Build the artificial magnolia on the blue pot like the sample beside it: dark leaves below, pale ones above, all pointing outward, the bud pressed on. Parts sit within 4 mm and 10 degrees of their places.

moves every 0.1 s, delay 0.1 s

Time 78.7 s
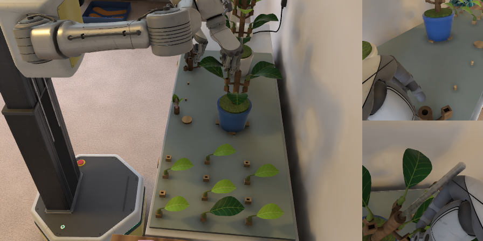C543 R539677501497600497559500419000t517539635i517561636m507548568r489546560e492608442 L509727593470589465425500566023t514477634i517422636m507453580r489457571e441642670

Rt500510497
R498500499t500509497
Rt500509497
Rt500509497
Rt500510497
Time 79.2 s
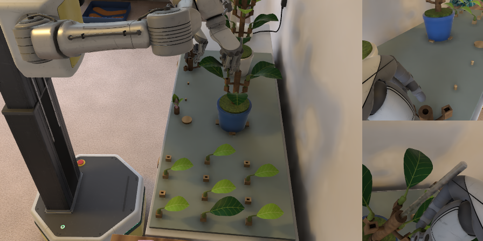C543 R538677501497600497559499420000t517539634i517561636m507548568r489546560e492608442 L509727594470589465425500566023t514477634i517422636m507453580r489457571e441642670

Rt500510497
Rt500509497
R498500498t500509497
R498501496t500509497e499496499
R498503495t500509497e499495500
R498503497t500509497e499493502
R499504498t500509497e500497503
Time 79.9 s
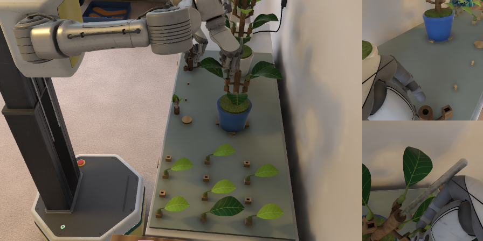C543 R538678500497600497559500420000t517539634i517561636m507548568r489546560e491606442 L509727594470589465425500566023t514477634i517422636m507453580r489457571e441642670

R499504499t500509497e501500504
R499505499t500509497e501503502
R499504498t500509497
R499504498t500509497
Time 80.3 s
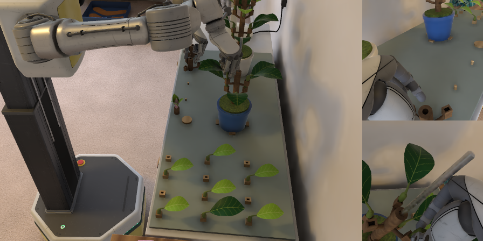C543 R538680500497600497559499420000t517539634i517561636m507548568r489546560e491605442 L509727594470589465424500566023t514477634i517422636m507453580r489457571e441642670

R499504498t500509497
R499503499t500509498
Rt500509498
Rt500510497
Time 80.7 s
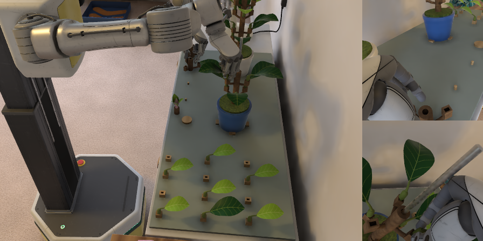C543 R538682500497600497559499420000t517539634i517561636m507548568r489546560e492607442 L509727594470589465425500566023t514477634i517422636m507453580r489457571e441642670

Rt500510497
Rt500510497
Rt500509497
Rt500509497
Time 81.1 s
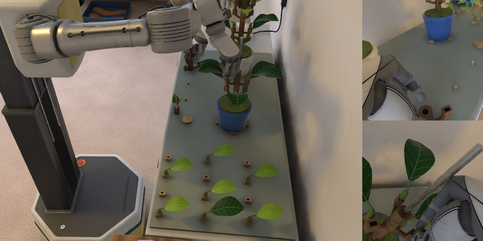C543 R538682500497600497559499420000t517539634i517561636m507548568r489546560e492607442 L509727594470589465424500566023t514477634i517422636m507453580r489457571e441642670

R499499498t500509497
Rt500509497
Rt500509497
Rt500509497
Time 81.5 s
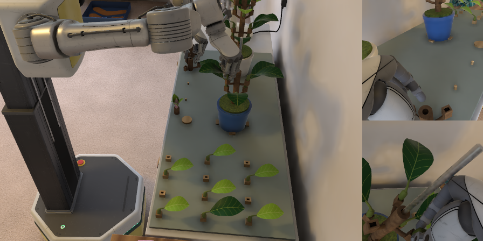C543 R538682499497600497559499420000t517539634i517561636m507548568r489546560e492607442 L509727594470589465424500566023t514477634i517422636m507453580r489457571e441642670

Rt500509497
Rt500508498i502492497
Rt500503499i501497499
Rt500499500i500501500
R498500499
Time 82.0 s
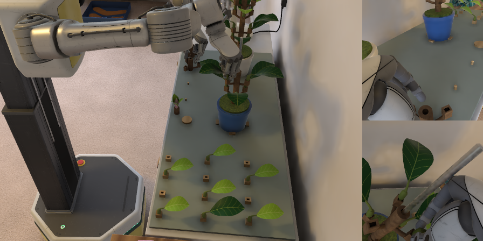C543 R538682499497600497559499420001t516538634i518562636m507548568r489546560e492607442 L509727594470589465425500566023t514477634i517422636m507453580r489457571e441642670

Ri499501500
Rt500499500
Rt500498500i500503500
Rt499493500i499507500m500500502r500499503
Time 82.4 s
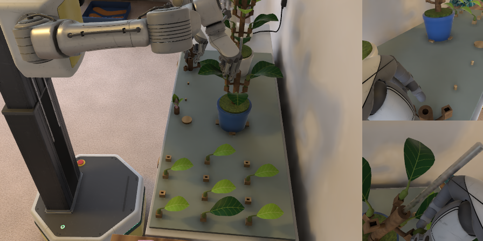C543 R538683499497600497559499420003t516536634i517563636m507548568r489546560e492607442 L509727594470589465424500566023t514477634i517422636m507453580r489457571e441642670

R499498499t499492500i499509500m500497504r500499506
R499490499t499495500m500499507r500499506
R499481498i500503500m499500504r500499506
R500477492500502500500m499500503r500498505
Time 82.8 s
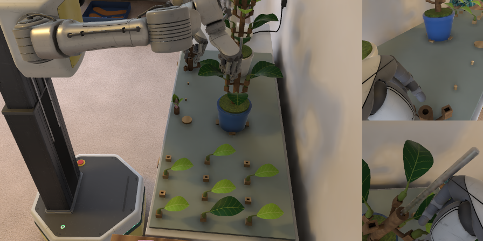C543 R538679499497600497559499420014t515530634i516572636m507547574r489545567e491605442 L509727594470589465425500566023t514477634i517422636m507453580r489457571e441642670

R502478482499505501500m500500502
R505484464498510503500m500500502e492482490
R506492447498515505500m500500502r500500501e489481484
R503502437498517505500m500500502e489491476
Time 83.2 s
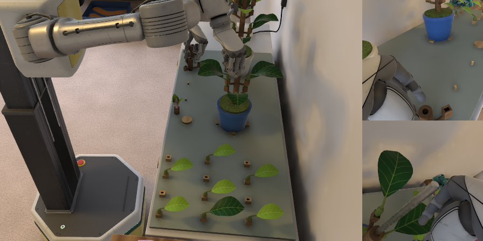C543 R540673489494600496551500414014t515530634i517572636m507547576r489543571e489600438 L509727594470589465424500566023t514477634i517422636m507453580r489457571e441642670

R498510434498516505500m500500502e490504470
R492520435498514504500m500500502e490511468
R487527438498513503500m500500502
R483532442499511503500m500501502
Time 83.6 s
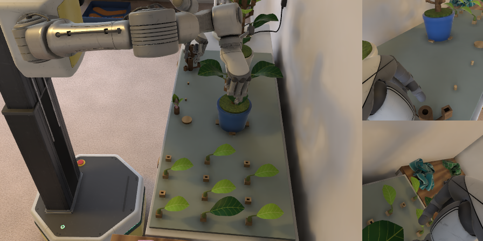C543 R538680460486599496529500404013t515530634i517572636m507546578r489543571e482601422 L509727593470589465424500566023t514477634i517422636m507453580r489457571e441642670

R482535445499510503500
R480537446499509503500
R480537446499508503500e486516474
R480537445499508503500
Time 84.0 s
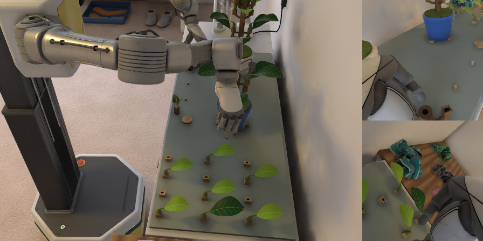C543 R531693441481598497517500401014t515530634i517572636m507547580r489543571e478606412 L509727594470589465424500566023t514477634i517422636m507453580r489457571e441642670

R480537446500508504500
R480538447500508505500
R480538447500507505500
R480537448499507505500
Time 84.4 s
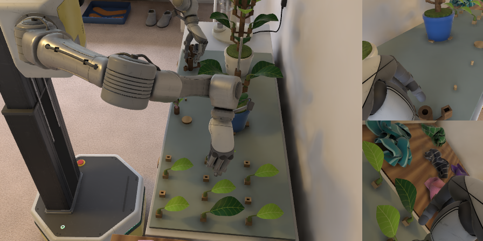C543 R523709419475597500506501400014t515530634i517572636m507547580r489543571e471614401 L509727593470589465424500566023t514477634i517422636m507453580r489457571e441642670

R480536451499506505500
R484536462500505503500
R489536475500503502500
R495532489
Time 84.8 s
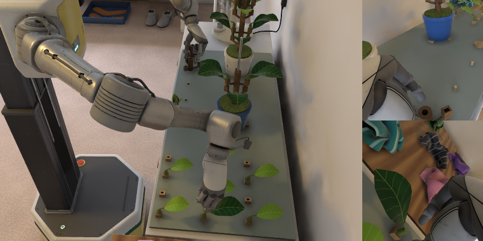C543 R515727400468595502497501400014t515530634i517572636m507547580r489543571e466625395 L509727593470589465424500566023t514477634i517422636m507453580r489457571e441642670

R498526497
R499514500
hold
R499499500
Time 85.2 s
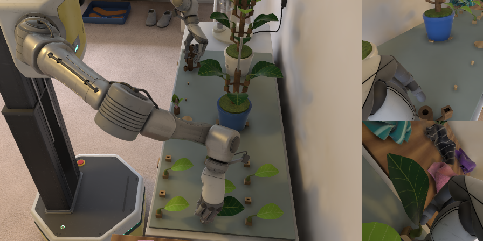C543 R515734399468595502497501400014t515530634i517572636m507547580r489543571e467629396 L509727593470589465425500566023t514477634i517422636m507453580r489457571e441642670

hold
hold
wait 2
R500499501
hold
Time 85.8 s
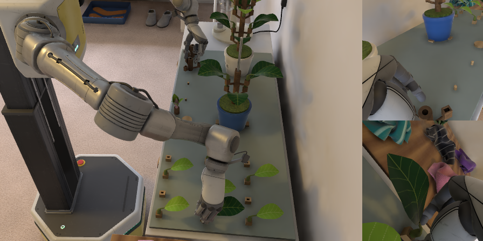C543 R515734399468595502497501400014t515530634i517572636m507547580r489543571e467630396 L509727593470589465424500566023t514477634i517422636m507453580r489457571e441642670

hold
hold
R499502500500501500500t501504500i500496500
R498503500t501505500i500494500
R498503500t501505500i500493500
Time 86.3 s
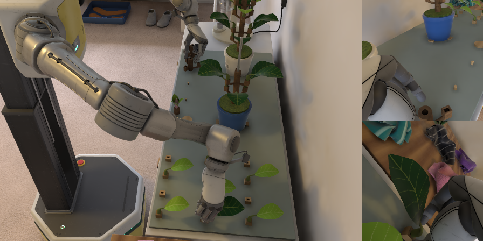C543 R515735399468595502496501400011t515532634i517570636m507547580r489543571e468630396 L509727593470589465424500566023t514477634i517422636m507453580r489457571e441642670

Rt501505500i501493500
Rt501504500i501493500
Rt501504500i501493500
Rt500501500i500497499
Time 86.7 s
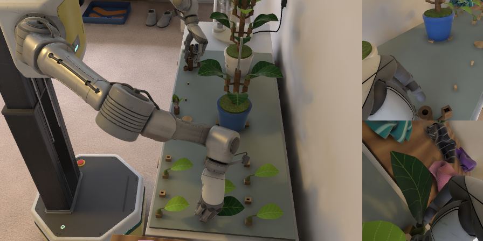C543 R515735399468595502496501400002t516537635i517563636m507547580r489543571e468630396 L509727593470589465424500566023t514477634i517422636m507453580r489457571e441642670

Rt501505498i501494497r500500499
Rt501510497i502490496m500500497r500500497
Rt501510497
Rt501510497m500500496r500500497
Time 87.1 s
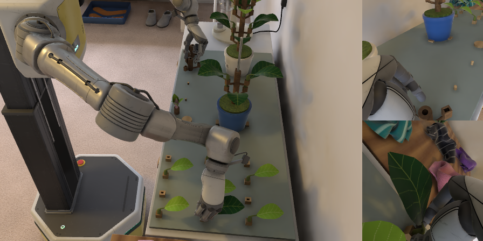C543 R515735399468595502496501400001t516537634i518561636m507547579r489543570e468630396 L509727593470589465424500566023t514477634i517422636m507453580r489457571e441642670

Rt501509497m500500497r500500497
Rt501509497m500500497r500500497
R500497500t501508498m500500497r500500497
R500490500
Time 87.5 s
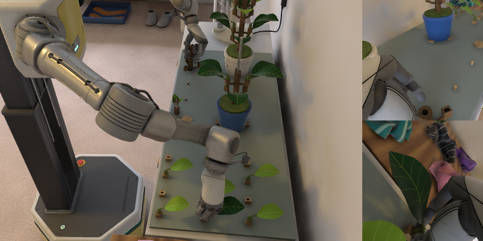C543 R515735399468595502496501400000t517538634i518561636m507547574r489544566e468630396 L509727593470589465424500566023t514477634i517422636m507453580r489457571e441642670

R500480500t501508498m500500497r500501497
R500465502500499500500
R500454507500498501500t501509497m500500497r500501498e496473498
R505449518500495500500e499470502
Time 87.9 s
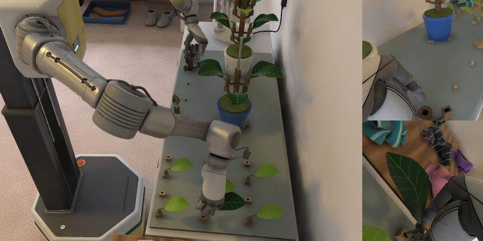C543 R515728399468595502497501400000t517538634i518561636m507547571r489544563e466626395 L509727593470589465425500566023t514477634i517422636m507453580r489457571e441642670

R510450531500492499500t501508497m500501498r500501498e505474508
R514451541500489499500e509478512
R516452545500488499500e512478516
R517454547500487499500e515480520
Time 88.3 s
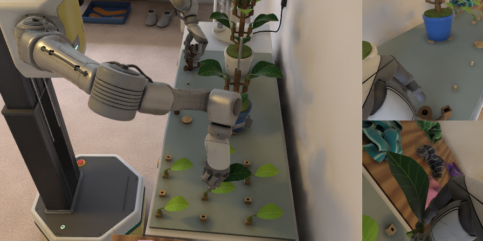C543 R520705413470595497510500400000t517538634i518561636m507548569r489545560e467612398 L509727593470589465424500566023t514477634i517422636m507453580r489457571e441642670

R518455548501487499500e515479522
R520458549501487499500
R522460550501488499500
R523464551501488499500
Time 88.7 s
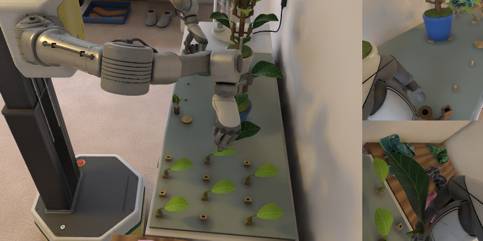C543 R529687433473596493528501404000t517539633i518561636m507548569r489546560e473604407 L509727593470589465425500566023t514477634i517422636m507453580r489457571e441642670

R525466552501487499500
R526469553501487499500e522488540
R528473554501487499500e522490543
R530477556501488499500e522495546
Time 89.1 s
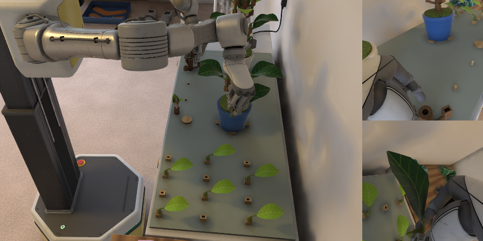C543 R538675452475596489543501410000t517539633i518561636m507548569r489546560e480600418 L509727593470589465425500566023t514477634i517422636m507453580r489457571e441642670

R531481556501488499500e521500548
R530486557501486499500e519503549
R528489558501483499500e516504549
R523492560501478499500e513505545
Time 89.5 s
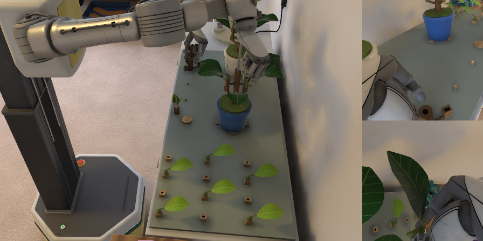C543 R553666479478596485561502421000t517539633i518561636m507548569r489546560e489598443 L509727594470589465425500566023t514477634i517422636m507453580r489457571e441642670

R516496561501473499500e509505538
R502503558501466499500e505504522
R488509551501461499500e502503505
R475515539501460499500e500504489
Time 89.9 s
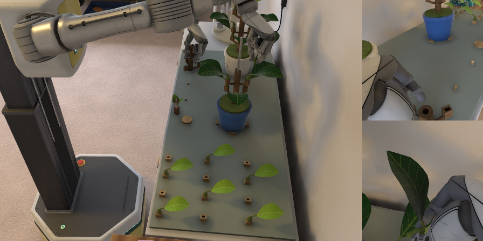C543 R558666503485596477588502453000t517539633i518561636m507548569r489546560e492599453 L509727594470589465425500566023t514477634i517422636m507453580r489457571e441642670

R468520527501463500500e499507481
R473525515501473501500e500511483
R483525506501485501500
R492517502501494500500
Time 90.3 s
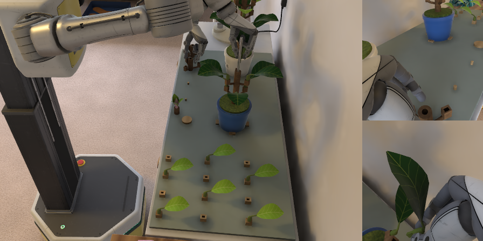C543 R548674514497596473600502496000t517539633i518561636m507548569r489546560e492601447 L509727593470589465425500566023t514477634i517422636m507453580r489457571e441642670

R497507500501498500500
hold
hold
hold
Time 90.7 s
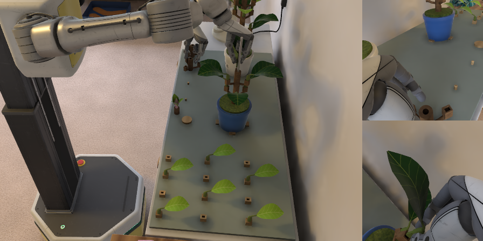C543 R548677515498596473600502499000t517539633i518561636m507548569r489546560e492603446 L509727594470589465424500566023t514477634i517422636m507453580r489457571e441642670

hold
R499500497
R498500497
hold
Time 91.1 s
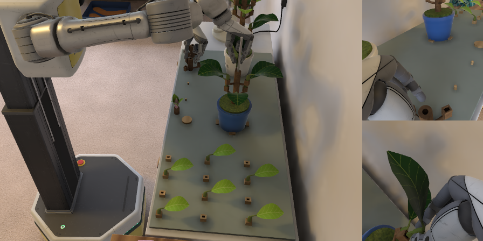C543 R548677514497596474600502499000t517539633i518561636m507548569r489546560e492603446 L509727594470589465424500566023t514477634i517422636m507453580r489457571e441642670

hold
hold
R499500498500500498500
R500501497500500496500
R500503497500500495500
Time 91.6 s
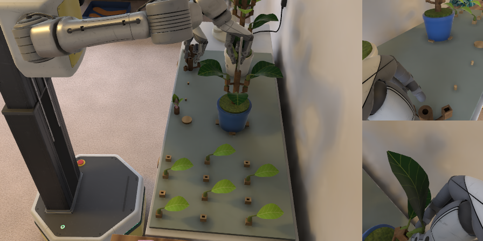C543 R547678514499596474600501499000t517539633i518561636m507548569r489546560e492603445 L509727594470589465425500566023t514477634i517422636m507453580r489457571e441642670

R499504498
R499505499
R499505499
R499504499
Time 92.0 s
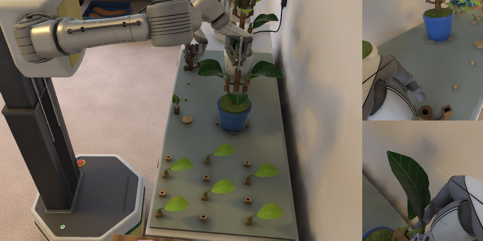C543 R548680513502596474600497499000t517539633i518561636m507548569r489546560e492605445 L509727594470589465425500566023t514477634i517422636m507453580r489457571e441642670

R499504499
R499504499
R499504499
hold
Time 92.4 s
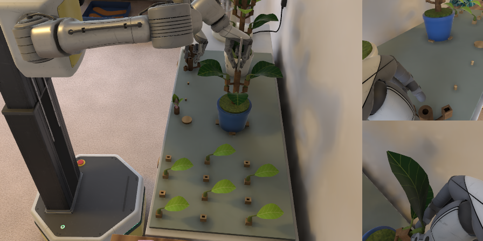C543 R548681514502596474600497499000t517539633i518561636m507548569r489546560e492606445 L509727594470589465424500566023t514477634i517422636m507453580r489457571e441642670

R499501499
hold
hold
hold
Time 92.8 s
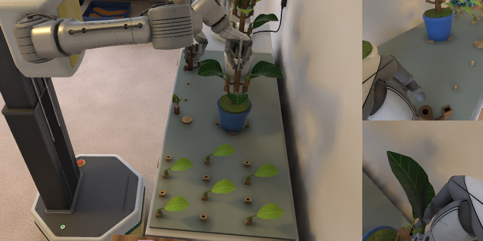C543 R548682514502596474600497499000t517539633i518561636m507548569r489546560e492607445 L509727594470589465424500566023t514477634i517422636m507453580r489457571e441642670

Rt501504499i500495498r500501500 L499502499501500500500t501496500i500505500
R499500498t500501500i500499500r500500501 L499504500t501494500i500507500
Rt500499500i500501500r500499500 L499503500i500507500
Rr500499500 Lt501495500i500507500
Rt500499500i500501500 Lt501496500i500507500
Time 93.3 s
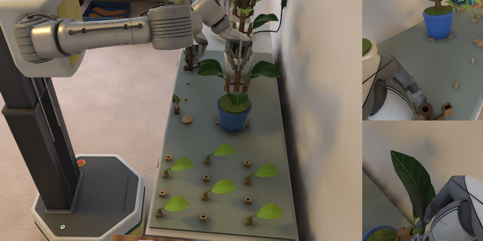C543 R548683513502596474600497499002t516537634i518562636m507548569r489545561e492607445 L509729594470589465424500566014t515471634i517429636m507453580r489457571e441642670

R498499499t500499500i500501500 L499499499t501496500i500507499
Rt499495500i499505500m500500501 Lt501496500i501508499
R498497499t499492500i499509499m500499505r500499505 Lt500497499i500505499
R498489499m500500505r500499507 Lt501493498i501508498m500500498r500500499
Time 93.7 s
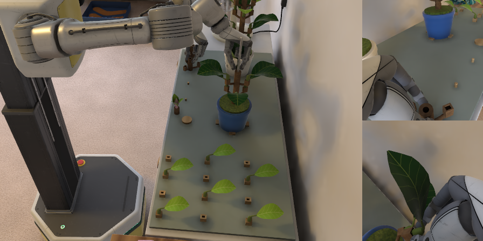C543 R548683513502596474600497499006t516534634i517565636m507548569r489545561e492607445 L509729594470589465424500566009t515469635i517435636m507453580r489457571e441642670

R500479499500499500500i499505500m500501505r500500507 Lt501488497i502512496m500500496r500500497
R508473498500496500500t500500501m499501504r500499506e496485499 Lt501488497
R520470495500492500500 Lt501487497i502513496m500500497r500500497
R534469486501484500500t500501500m500500502 Lt501487497m500500497r500500497
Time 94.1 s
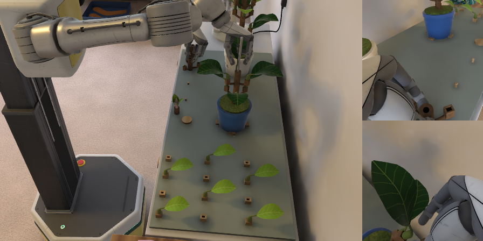C543 R550674513503596474600497503015t515529634i516572636m507549576r489543570e491601444 L509729594470589465425500566007t515468634i517436636m507453576r489457568e441642670

R544469474502477500500m500500502r500500501 Lt501487496m500500497r500500497
R542474456502472500500e485498458 Lt501487497m500500497r500499497
R532480442502471501500m500500502e480499451 L499498498t501488497m500500497r500499497
R518488431503471501500e475502445 L498492499
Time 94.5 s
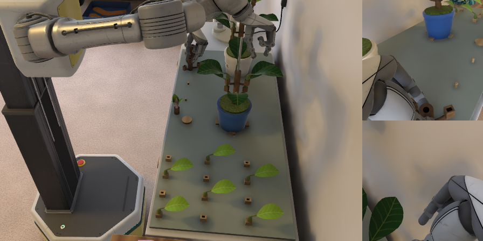C543 R567663501510597477594499535014t515530634i516572636m507548578r489543571e485599428 L509729594470589465425500566007t516468634i517436636m507453573r489456564e441642670

R507498428504472501500m500499501e472506446 L498484499t501488497m500500497r500499497
R498512429504472502500m500499501 L498470498t501488497m500500497
R492526434503471503500m500499501 L497458495501501500500t501488497r500499498
R488538440503471503500 L493447488502503499500t501488497m500499498r500498499
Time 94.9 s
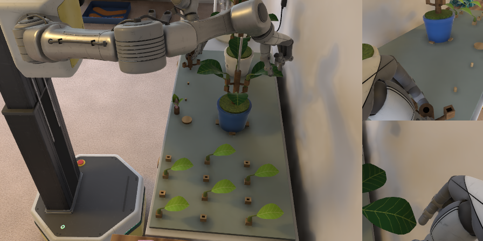C543 R570665473515598487572499569014t515530634i516572636m507547579r489543571e473603408 L509720593470589466424500565007t516468634i517436636m507453569r489455561e439636671

R485547447503471504500m500500501 L488442478503505498500t501488497
R483553453503471505500 L488439471503505497500t501488497
R482556458502471505500 L491439467503503497500t501487497
R480559463501472505500e507546502 L497441464502500498500t501487497
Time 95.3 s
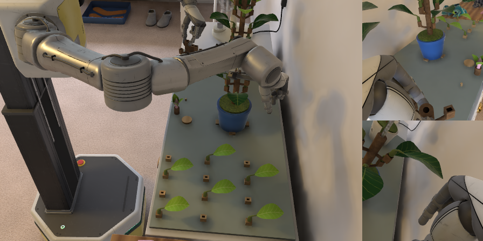C543 R565682454514599495544498590013t515530634i516572636m507547580r489543571e470616400 L505700586471591471428499569008t516468634i517436636m507452568r489453560e437627672

R480560466501473506500e512544512 L503444462502497498500t501487497e518484491
R480561470500473506500e516545519 L512449459501493499500t501488497e528488486
R480562472499474506500e518542526 L521454455500489499500
R482564478499478505500e520543532 L528463453499485501500t501488496
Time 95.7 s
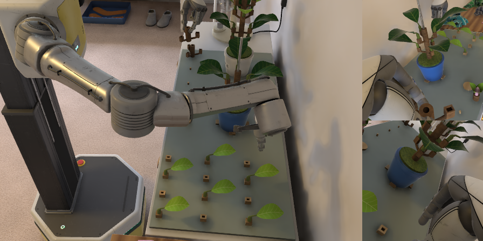C543 R557709439507600502502498600013t515530634i516572636m507547580r489543571e474638404 L508674569476593473424499565008t516468635i517436636m507452568r489453560e448619667

R486559484499484504500e519539535 L533466453498483501500
R490547492498491503500 L533467452497484501500
R494531498 L531466452497486500500
R497514501 L529465452498487500500
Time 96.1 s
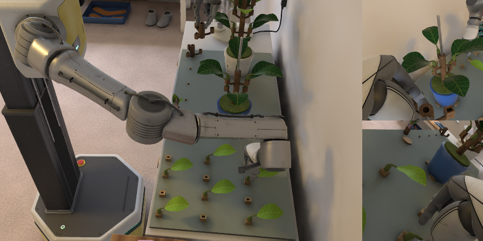C543 R552731432502600503483497599013t515530634i516572636m507547580r489543571e479650414 L522660548481592466412499547008t516468634i517436636m507452568r489453560e466619654

L527464451498488500500
R498499501 L527463450497489500500
L527464451497490500500
L527464451497491500500e530485450
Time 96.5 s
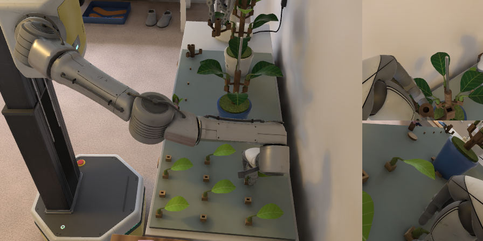C543 R552734432502600502483499598013t515530634i516572636m507547580r489543571e479651415 L534646528486591461405499532008t516468634i517436636m507452568r489453560e482615635

L526464452497492500500e526482448
L521468458498493500500
L517476467498494500500
L511493479498496499500
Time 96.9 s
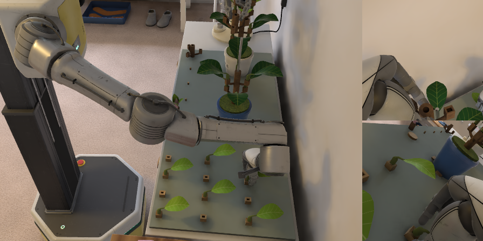C543 R552734432502600502483499598013t515530634i516572636m507547580r489543571e479651414 L544632509489590457402499522008t516468634i517436636m507452568r489453560e491608616

L506507490
L502509498499499499500
L500503501
hold
